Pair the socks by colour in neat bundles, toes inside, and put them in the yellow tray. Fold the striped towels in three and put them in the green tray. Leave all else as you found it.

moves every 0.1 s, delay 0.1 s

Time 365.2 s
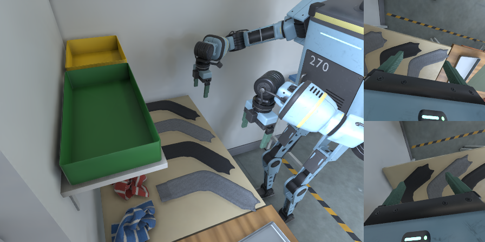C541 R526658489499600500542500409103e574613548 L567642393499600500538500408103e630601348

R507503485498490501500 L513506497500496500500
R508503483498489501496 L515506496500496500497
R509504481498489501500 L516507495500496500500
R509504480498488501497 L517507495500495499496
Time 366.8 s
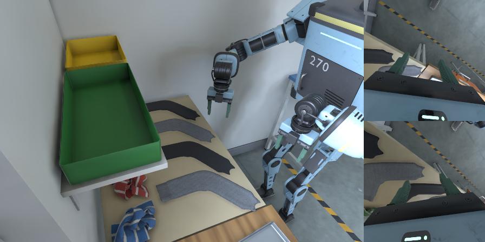C541 R546666448501599483597495476075e573621529 L602657384499600500568500426075e658612331

R512505474497485501500 L522509495500494499500
R512505475497485501496 L521509494500493500497e520498491
R512505476497485501500 L520509494500494500500
R511505477498486501497 L519508495500495500496
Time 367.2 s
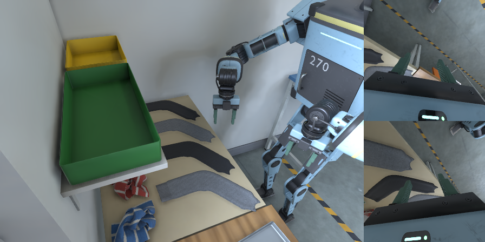C541 R552668437504598480600496500068e573622521 L611661382500600500574500433068e667612328

R511505478498487501500 L519508495500495500500
R510503480497487501496 L517507495500495500497
R510504482498488501500 L516507496500495499500
R508504483498489501496 L515506496500495499496
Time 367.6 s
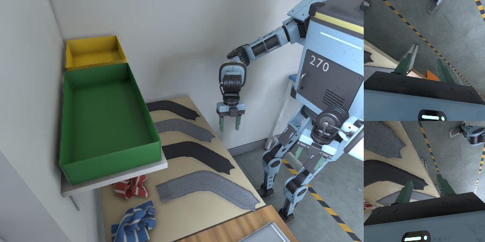C541 R557670428507597478598498520061e573623514 L619664380500600500579500439061e674612326

R507503484498490501500 L513505496500496500500
R507502486498492501497e498498490 L511504497500497500497
R506502489499493501500 L510504498500497500500
R504502491499494500496 L508504498500498500496
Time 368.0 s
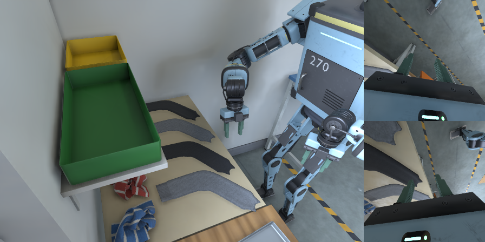C541 R560672422509597476594500533054e573623510 L624667379500600500583500444054e680611324

R504501493499496500500 L505502498500499500500
R503501496 L504502498500499500500
R501501498500499500500
R500501499500499500500
